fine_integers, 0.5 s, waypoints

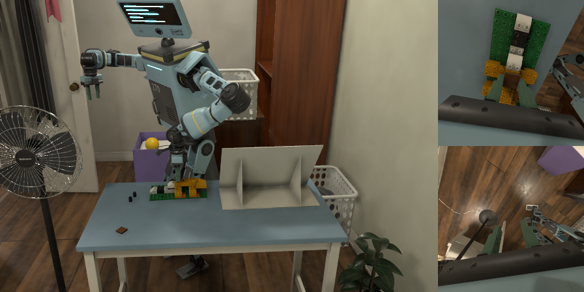R 350 -330 313, 0 0 -100, -97 -25 0, 41. L 217 394 79, 1 0 -100, -46 -89 0, 31. Base. Camera 889 1720 828, -52 -77 -38, -83 56 0
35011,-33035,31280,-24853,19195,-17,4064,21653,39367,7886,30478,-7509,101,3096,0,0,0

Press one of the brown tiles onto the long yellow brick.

34941,-33024,31267,-24826,19182,-56,4064,21686,39353,6905,30485,-7515,99,0,-13,9,0
